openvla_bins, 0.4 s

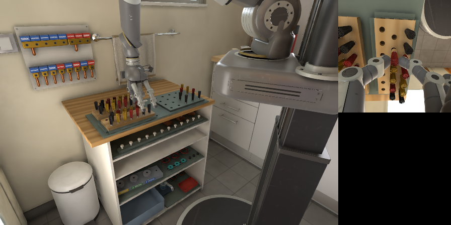R -155 -57 961, 2 91 41, 60 31 -73, 12, tips 0 -19 175, 30 110 167, 0 16 178, -30 111 167. Base. Camera 485, 1 -89 -45

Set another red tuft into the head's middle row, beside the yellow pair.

128 133 131 128 128 128 0 128 128 128 128 128 128 128 128 128 128 128 128 128 128 128
